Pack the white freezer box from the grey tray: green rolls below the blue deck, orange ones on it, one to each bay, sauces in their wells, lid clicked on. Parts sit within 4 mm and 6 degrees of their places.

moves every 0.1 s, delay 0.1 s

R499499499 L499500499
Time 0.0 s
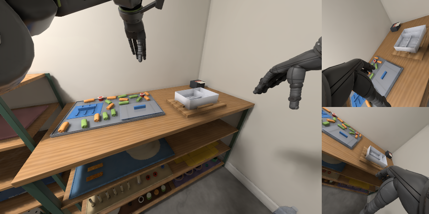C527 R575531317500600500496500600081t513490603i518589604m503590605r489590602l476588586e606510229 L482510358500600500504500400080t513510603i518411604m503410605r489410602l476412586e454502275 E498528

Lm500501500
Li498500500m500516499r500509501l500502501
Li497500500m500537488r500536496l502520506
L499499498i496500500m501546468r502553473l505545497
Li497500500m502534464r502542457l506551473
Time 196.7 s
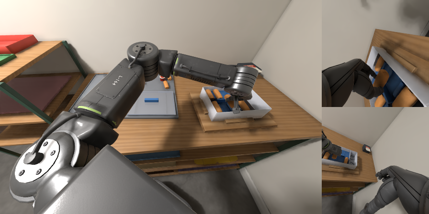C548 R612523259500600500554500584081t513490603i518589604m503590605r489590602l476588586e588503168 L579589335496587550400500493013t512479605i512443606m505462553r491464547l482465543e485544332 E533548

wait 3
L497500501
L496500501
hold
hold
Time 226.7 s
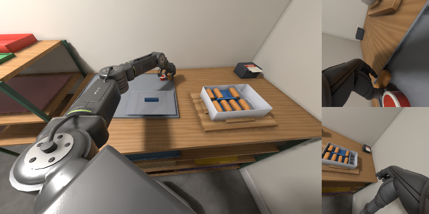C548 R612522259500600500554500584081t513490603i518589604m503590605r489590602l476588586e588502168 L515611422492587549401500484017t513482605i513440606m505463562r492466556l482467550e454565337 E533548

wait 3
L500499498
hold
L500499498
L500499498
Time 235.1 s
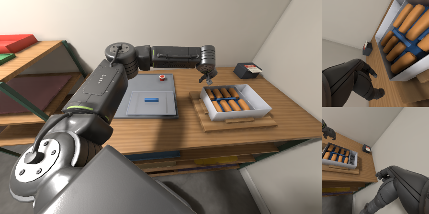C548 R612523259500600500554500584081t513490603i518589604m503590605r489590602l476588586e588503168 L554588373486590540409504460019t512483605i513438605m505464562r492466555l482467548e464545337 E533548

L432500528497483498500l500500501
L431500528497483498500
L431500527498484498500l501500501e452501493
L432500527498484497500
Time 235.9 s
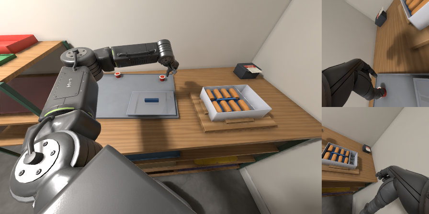C548 R613523259500600500554500584081t513490603i518589604m503590605r489590602l476588586e588503168 L510589391479594528430506429019t513483605i513438605m505464562r491466555l482467550e432548334 E533548

L432500527499484497500
L432499526499484497500e472501486
L433499526499484497500
L433499526500484497500
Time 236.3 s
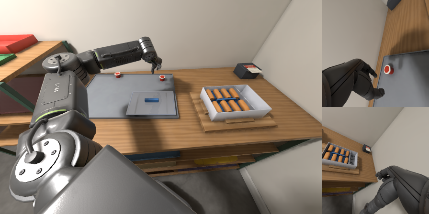C548 R613523259500600500554500584081t513490603i518589604m503590605r489590602l476588586e588503168 L488589400478595523444507417019t513483605i513438605m505464562r491466555l482467550e421550329 E533548

L433499526500484497500
L433499526500484497500
L433499526500484497500
L433499526500484497500
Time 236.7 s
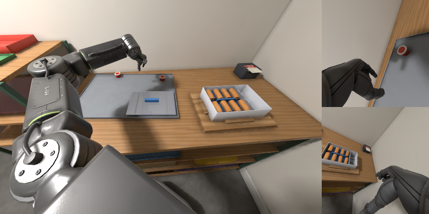C548 R613523259500600500554500584081t513490603i518589604m503590605r489590602l476588586e589503168 L465589409478596518460508409019t513483605i513438605m505464562r491466555l482467550e414551325 E533548

L433499526501484497500
L433500526501484497500
L433503526502484497500e501499500
L434510525501484497500
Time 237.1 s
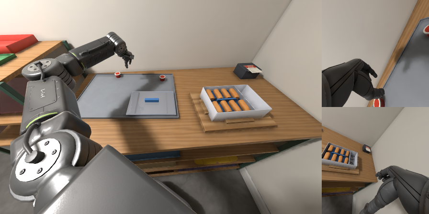C548 R613523259500600500554500584081t513490603i518589604m503590605r489590602l476588586e589503168 L443589418479597514478509403019t513483605i513438605m505464562r491466555l482467550e411552323 E533548

L441519522502484497500
L453529518502484497500
L468534512502486498500
L482531506502489498500
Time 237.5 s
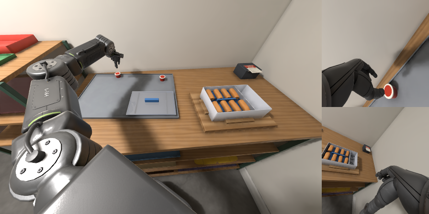C548 R613523259500600500554500584081t513490603i518589604m503590605r489590602l476588586e589503168 L423595426482598511497511401019t513483605i513438605m505464562r491466555l482467550e414553325 E533548

L493522502502493499500
L499512500501496500500
hold
hold
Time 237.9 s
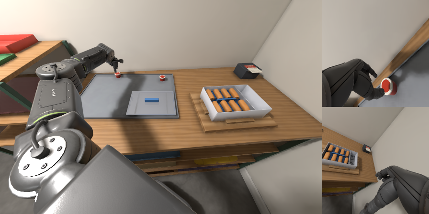C548 R613523259500600500554500584081t513490603i518589604m503590605r489590602l476588586e589503168 L419603428482598511507512401019t513483605i513438605m505464562r491466555l482467550e415556326 E533548

hold
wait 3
L502498498
hold
hold
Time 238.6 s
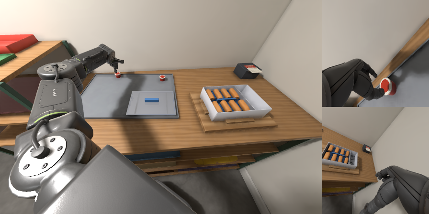C548 R613523259500600500554500584081t513490603i518589604m503590605r489590602l476588586e589503168 L419604428482598511507512401019t513483605i513438605m505464562r491466555l482467550e416556326 E533548

hold
L500502499t500503500i500498500
L500506498t500509500i500492500
L499509498t500509500i500491500
L499511498t500507500
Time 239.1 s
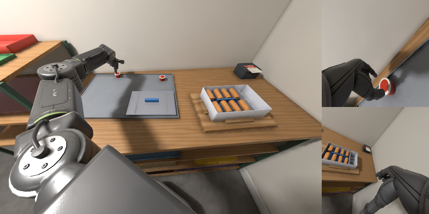C548 R613523259500600500554500584081t513490603i518589604m503590605r489590602l476588586e589503168 L419604427482598511507512401023t512486605i513435605m505464562r491466555l482467550e416556326 E533548

L499511499
L500511499
L500510499
L500510498
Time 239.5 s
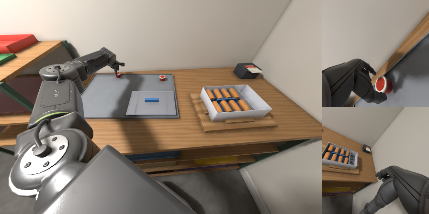C548 R613523259500600500554500584081t513490603i518589604m503590605r489590602l476588586e589503168 L419609427482598511507512401033t512492605i513429605m505464562r491466555l482467550e416558326 E533548

hold
hold
L501500499
hold
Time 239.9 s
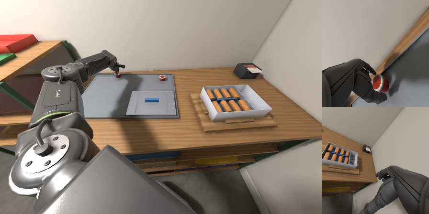C548 R613523259500600500554500584081t513490603i518589604m503590605r489590602l476588586e589503168 L419611427482598511507512401033t512493605i513429605m505464562r491466555l482467550e416559326 E533548

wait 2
Lt500495500i499506500
Lt500489500i499511500
Lt500489500i500512500
Lt500489500i501512500
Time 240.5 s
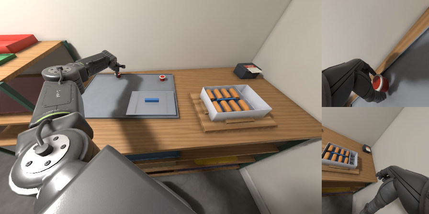C548 R613523259500600500554500584081t513490603i518589604m503590605r489590602l476588586e589503168 L419611427482598511507512401026t512488605i512435605m505464562r491466555l482467550e416559326 E533548

Lt500498499i501504499
Lt501494498i502508498m500500498r500500498l500500499
Lt501488497i501512497m500500497l500500498
Li501511498r500500497
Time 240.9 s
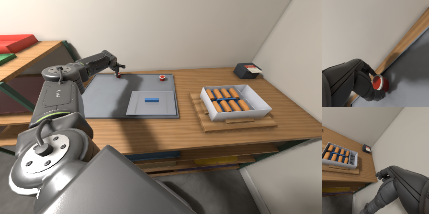C548 R613523259500600500554500584081t513490603i518589604m503590605r489590602l476588586e589503168 L419611427482598511507512401024t512487605i513437605m505464562r491466555l482467550e416559326 E533548

L501492498t501486498i501512498m500500497l501500498
L504481496501499500500t501487498r500500498l501500498
L516475490501498500500m500500497r500500498
L534478481500496500500r500500498l500500498
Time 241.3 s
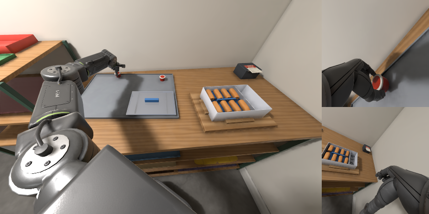C548 R613523259500600500554500584081t513490603i518589604m503590605r489590602l476588586e589503168 L419609427482598511508512401023t513486604i513437605m505464558r492466552l483467547e416558326 E533548

L550486473500496500500e490492494
L559492468500496500500m500500498r500500498l500500498e495494497
L562497466e500496500
L563498466500497499500e505498503
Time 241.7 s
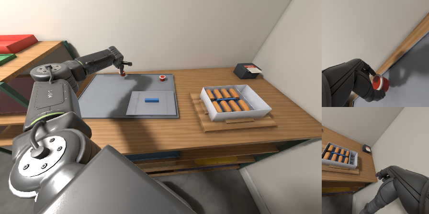C548 R613524259500600500554500584081t513490603i518589604m503590605r489590602l476588586e589503168 L433604420481598511512513402023t513486604i513437605m505464555r492466550l482467545e412556324 E533548

L563499466m500499498r500499498l500499499e511497506
L564499465
L564499465
L564500465
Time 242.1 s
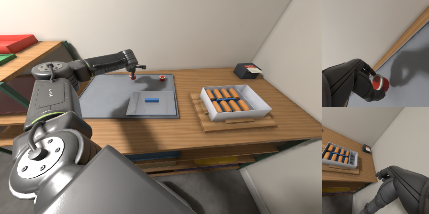C548 R613523259500600500554500584081t513490603i518589604m503590605r489590602l476588586e589503168 L454604409481598511514514402023t513486604i513437605m505463553r492466548l482466543e414555325 E533548

L563500465e528494515
L564500465499501500500e531488516
L564498465499502500500e536478516
L563496465499504500500e541470515
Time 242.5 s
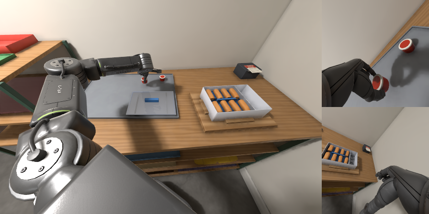C548 R613523259500600500554500584081t513490603i518589604m503590605r489590602l476588586e588503168 L475604398482598511514513402023t513486604i513437605m505463553r492465548l482466543e422553330 E533548

L562494466499504500500e546465513
L561493466499505501500e549464510
L561491466499506500500e553463506
L561490466499506500500e556461501
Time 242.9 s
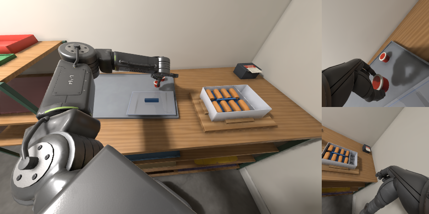C548 R613523259500600500554500584081t513490603i518589604m503590605r489590602l476588586e588503168 L496603387482598511510513401023t513486604i513437605m505463553r492465548l482466543e436543334 E533548

L561488466500507500500e559460496
L560487467500508500500e558464492
L560485467500509500500e557469489
L560484467500509500500e554474486
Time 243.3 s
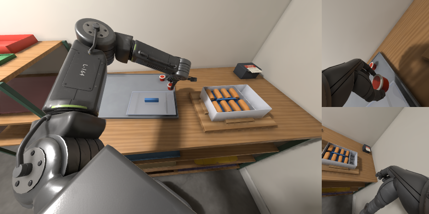C548 R612523259500600500554500584081t513490603i518589604m503590605r489590602l476588586e588503168 L516599376482598512502513401023t513486604i513438605m505463553r492465548l482466543e455530334 E533548

L560482467500510500500e550482486
L560482467499510500500e549484483
L558479468499511499500e546483480
L556477469500512499500e541485479
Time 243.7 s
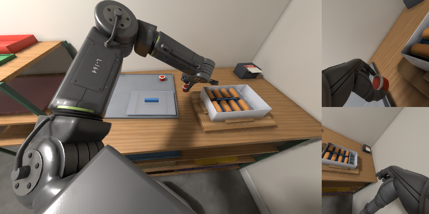C548 R612523259500600500554500584081t513490603i518589604m503590605r489590602l476588586e588503168 L537594366483598514491513401023t513486604i513437605m505463553r492465548l482466543e472523329 E533548

L546476474500512499500
L531475482500512499500
L515480490500509500500
L504487496500506500500
